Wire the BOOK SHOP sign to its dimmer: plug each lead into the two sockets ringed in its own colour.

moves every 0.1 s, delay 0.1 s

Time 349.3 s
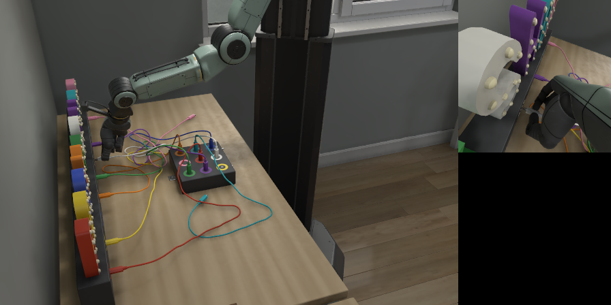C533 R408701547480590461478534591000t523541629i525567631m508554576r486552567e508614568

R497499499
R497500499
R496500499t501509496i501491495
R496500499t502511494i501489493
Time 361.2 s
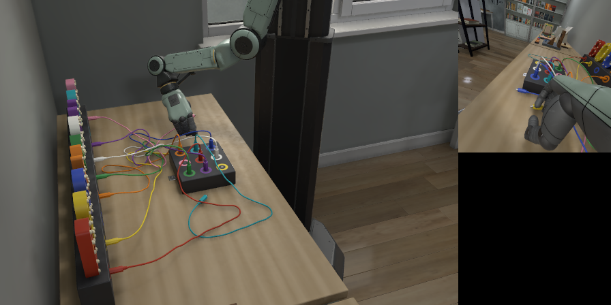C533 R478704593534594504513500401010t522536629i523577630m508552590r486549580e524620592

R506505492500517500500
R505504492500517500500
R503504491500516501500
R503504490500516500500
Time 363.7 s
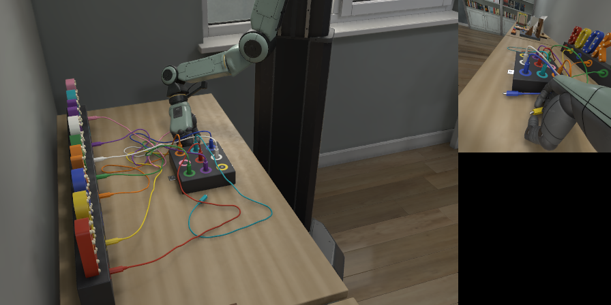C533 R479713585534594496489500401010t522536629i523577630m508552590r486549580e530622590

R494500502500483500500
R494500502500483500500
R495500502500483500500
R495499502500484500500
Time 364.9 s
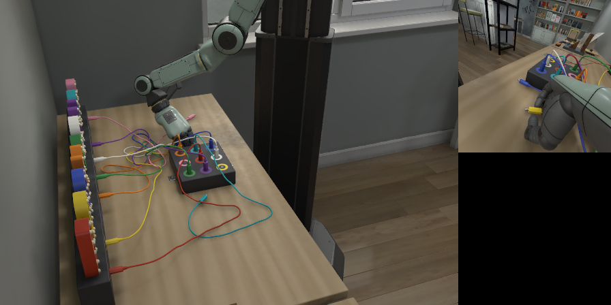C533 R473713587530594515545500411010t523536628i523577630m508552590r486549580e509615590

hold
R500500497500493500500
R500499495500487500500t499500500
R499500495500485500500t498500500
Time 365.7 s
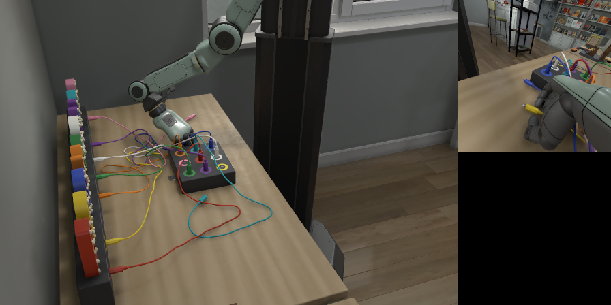C533 R473714585526594521563500423010t523536628i523577630m508552590r486549580e506614586

Rt499499501
hold
Rt499499502
Rt499500501i500499501
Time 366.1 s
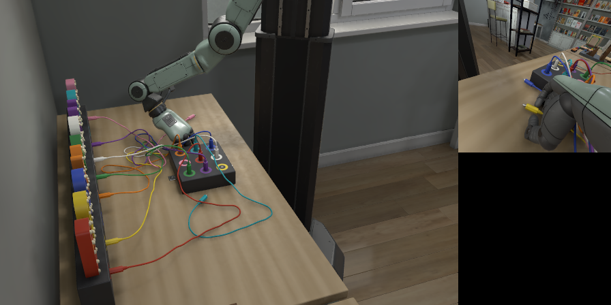C533 R473714585526594521563500423009t523536628i523577630m508552590r486548580e505613586

R502502500t499504501i500496501
R503502500500500499500
Ri501495500
Ri501495500
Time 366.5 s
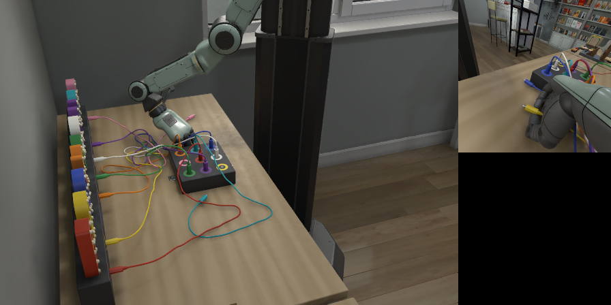C533 R473713585526594521564500423004t522539628i524573631m508552590r486548580e505614586

R502502501500500500500t500501500i501495500
Rt500501500i500498500
R502500500t500502499i500496498m500500499
R502497500t501510496i502490495m500500497r500501497
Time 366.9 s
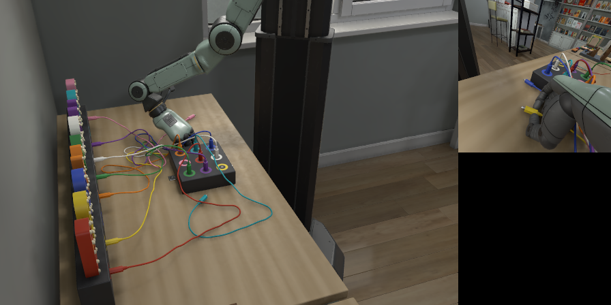C533 R473713585526594522564500423002t522540628i524569631m508552590r486548580e506614586

R502494500t502517492i503483490m500499496r500500496
R501491500t502514494i503486493m500500496
R501489501t501509496i500491495m500500496r500500497
R502488502t501508496i497492496m500500496r500500497
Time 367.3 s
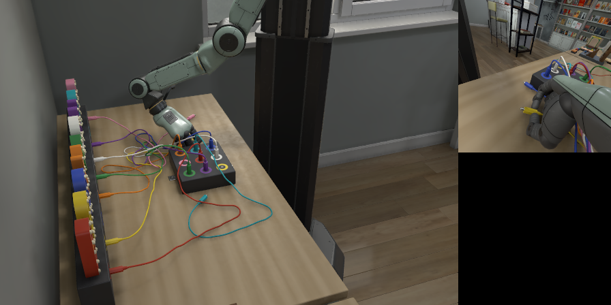C533 R473710585526594521564500423000t522541628i529566630m508552585r486548576e509615586

R503488502502502502500t502509496m500500496r500500497
R504488502505504505500t502510496i501491496m500500496r500501497
R504489501507506508500t502512495i502489494m500500496r500501497
R504490500507506510500t503514494i503487493m500500497r500501497
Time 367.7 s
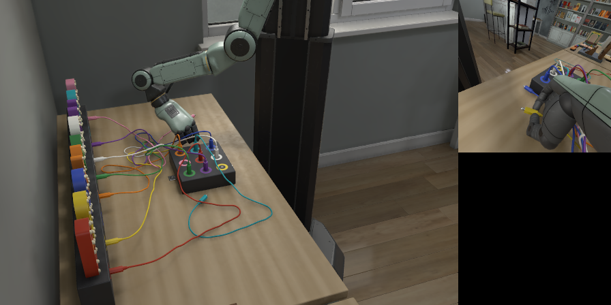C533 R474705586522594525560507420000t521541628i525567631m508552580r486549572e517619585

R505487500507506511500t503516492i503485491m500501497r500501497
R506484500508505511500t503518491i502483490
R508481499509505511500t503520490i500482489m500502499r500501498
R511476498510507511500m500501499r500502499
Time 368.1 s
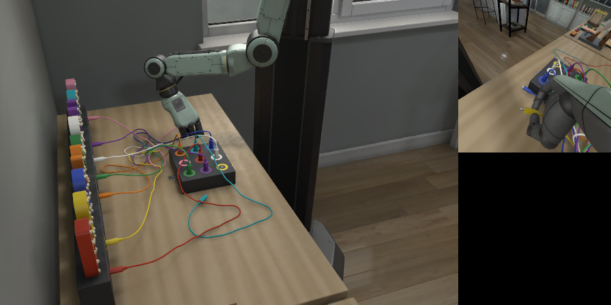C533 R476699586509593535550526417000t521542629i527567631m508553576r486550569e533623583

R513472497511508510500
R514470495512509509500t504520489i503481488
R514472492513510508500
R514475489514510508500
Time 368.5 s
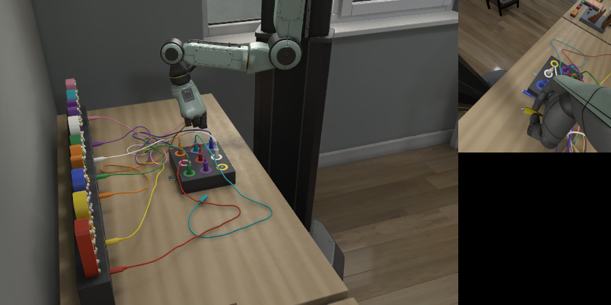C533 R481686585500587550534547418000t521542629i525567631m508554576r486552568e550624582

R513479486514509508500
R511483485514509508500
R510487485514510507500
R509489486514510506500
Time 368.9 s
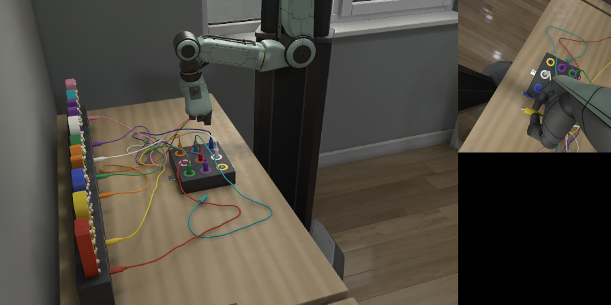C533 R487676580499574568515567427000t521542629i525567631m508554575r486552568e559624583

R509490485513509506500
R510489482513508507500
R510489482510507509500
R508491485505503510500
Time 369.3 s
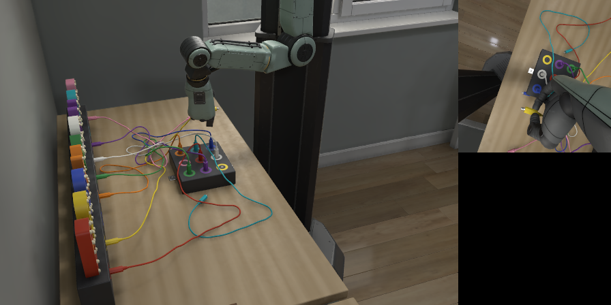C533 R491671573502558581499581442000t521542629i525567631m508554575r486552568e559624586

R507494491502500509500
R504497495500499506500
R501498498499499503500
Rt504516492i503484491r500500499
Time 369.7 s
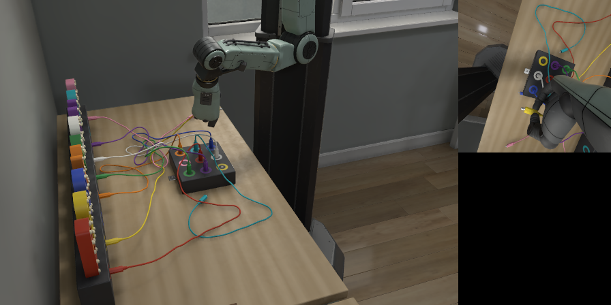C533 R493668569496556583489582444000t521542629i525567631m508554575r486552568e561624589

Rt503512494i502488493m500501499
Rt502509496i502490495
hold
R501500499500501501500m500499500
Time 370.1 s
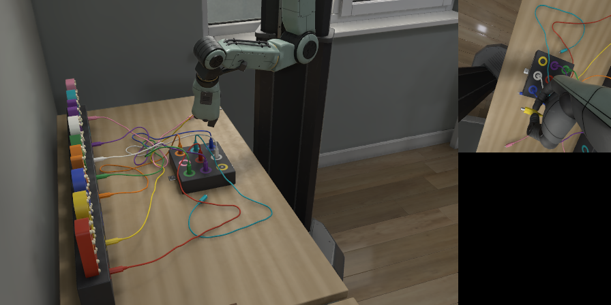C533 R493668569496556583489582444000t521542629i525567631m508555575r486552567e562624590

R501500497501503503500
R502499494501504506500
R503498491502503509500
R505498487502502512500
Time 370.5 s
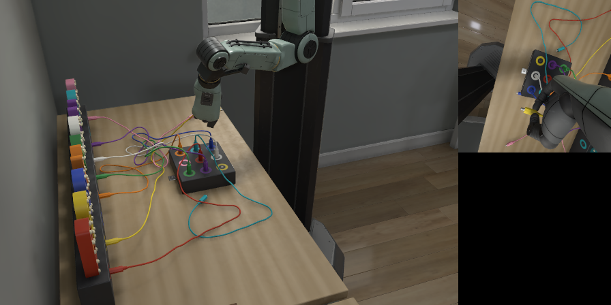C533 R493668567496554584481582446000t521542629i525567632m508554575r486552567e562623590

R506498482503501513500t502512494i502488493m500500501
R507497479503501514500t503514493i503486492
R508497478501502514500t503516492i503485491
R507498480499504512500t503517491i503483490
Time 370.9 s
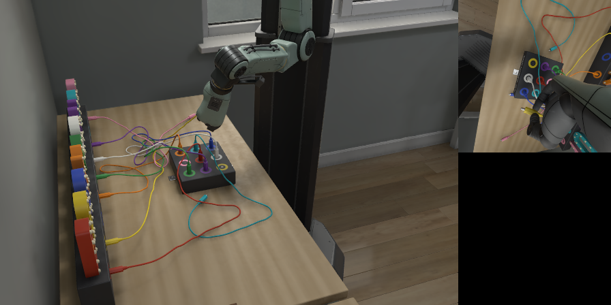C533 R496667559487549586463578450000t521542629i524567631m508554576r486552567e561623594

R506499483497508509500t503519489i504482488
R506499485497508508500t503520489i503481487
R505500485502504507500
R506501485506500508500t504518490i503483489
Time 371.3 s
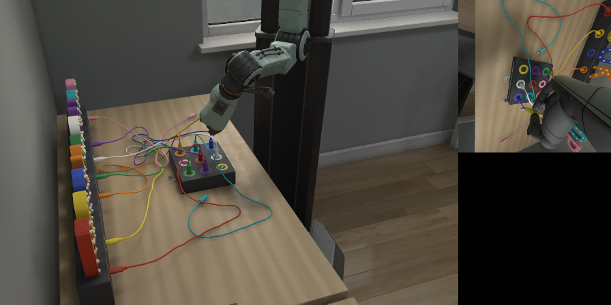C533 R498666552488549587447571453000t521542629i525567631m508554576r486552567e558624593

R507501484506497511500t504520489i503481488
R507502483502496513500t504518490i503483489
R507503484497498513500t504520489i504481488
R508503484495499513500
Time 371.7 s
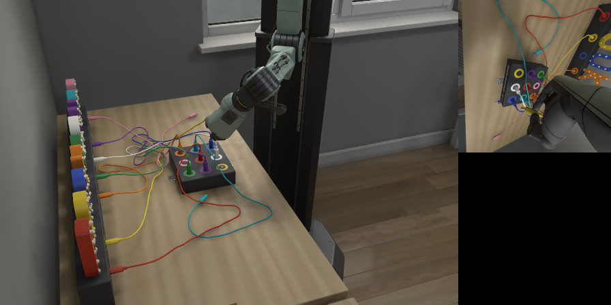C533 R501667545477540588437563455000t521542629i525567631m508554576r486552567e554624590

R508504483496497513500
R508506482497497514500
R507509482498498514500
R506511483498500515500
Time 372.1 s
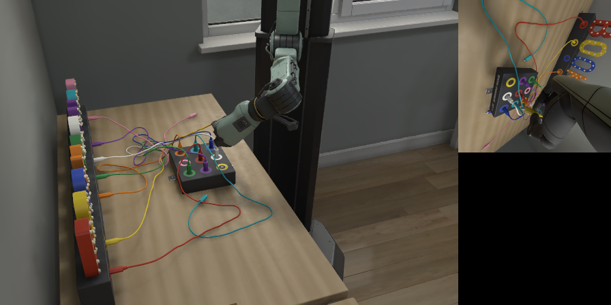C533 R503669537466539585427546450000t521542629i525567632m508554576r486552567e552624590

R505513487497500515500
R503516491497501514500
R501517496498502514500
R499517499497502515500
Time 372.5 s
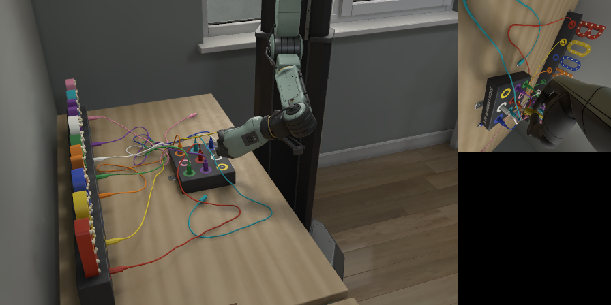C533 R505675532458533585418527449000t521542629i525567632m508554576r486552567e551624584

R497516502495499514500
R496515505494496513500
R495514507493493512500
R494513509492492510500
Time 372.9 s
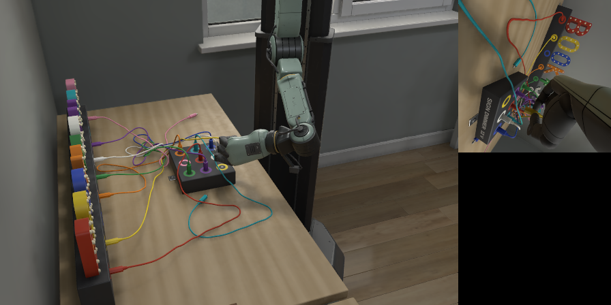C533 R503682533449529581416505446000t521542629i525567631m508554576r486552567e551624582

R493512510494494506500
R494511508496496504500t503518490i504482488
R496511505t502514493i503486491m500501499
R498509502t502510495i502490494
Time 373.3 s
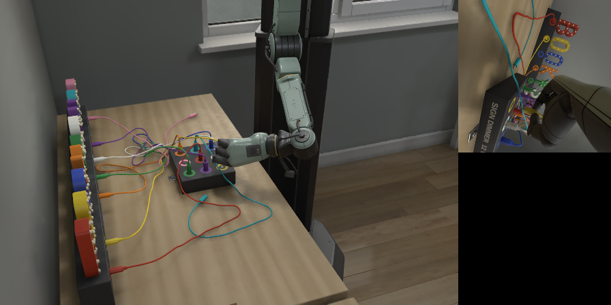C533 R500687536440530574421492439000t521542629i525567631m508554576r486552567e551624587

R500505500
R500502500
R500501500
hold
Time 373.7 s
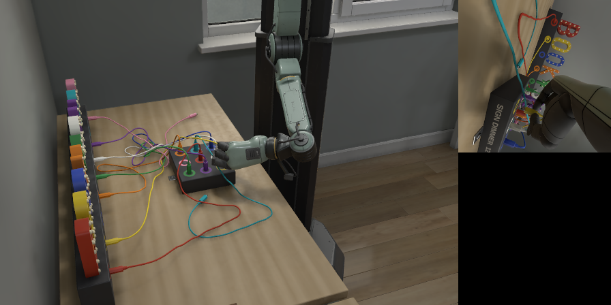C533 R500689537440530574421492439000t521541629i525567631m508555575r486552567e551624586

hold
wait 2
R500502500500500501500
R499504500500500502500
R499504500500500503500
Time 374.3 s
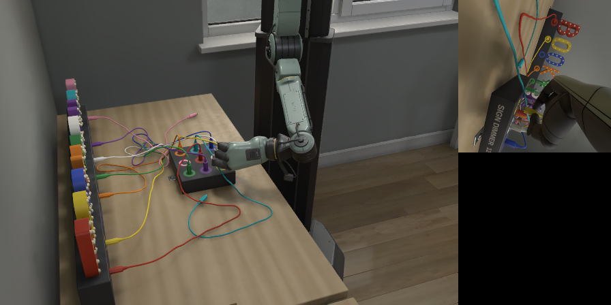C533 R499690536440529574421492439000t521541629i525567631m508555575r486552567e551624586

R500504500
R500504500
R500503500
R500503500
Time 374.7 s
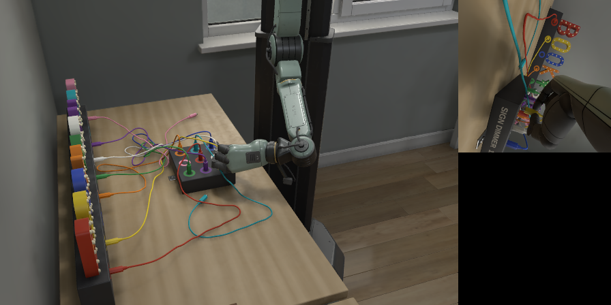C533 R499691536439528574421490439000t521541629i525567631m508555575r486552567e551624583

R500503500
R500503500
R500504500i502489493m500499501
R500504500t502513494i503487492
